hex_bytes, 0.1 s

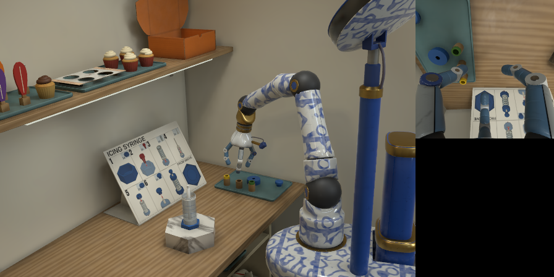R 85 795 1838, -16 99 4, -88 -12 -47, 70, tips 0 -43 147, 37 22 147, -37 21 147. Camera 940, -2 35 94, 100 4 0

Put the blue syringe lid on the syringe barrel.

7846FB8538358496ED825800800800800800800800800800
